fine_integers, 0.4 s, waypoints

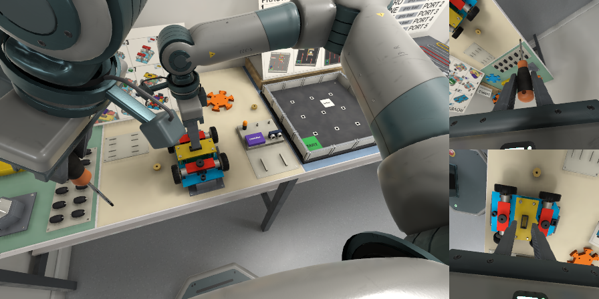R 521 -42 122, 0 0 -100, 100 4 0, 33. L 342 147 342, 24 50 -83, -89 45 1, 32. Base. Camera 126 -20 587, 57 -16 -80, -27 -96 0
52116,-4198,12229,-21791,-22615,23,3346,34163,14675,34163,-13620,22325,4259,3216,0,0,0

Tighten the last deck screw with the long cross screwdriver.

52109,-4250,12238,-21765,-22608,-6,3346,34162,14476,34177,-13616,22327,4269,28,11,-5,1
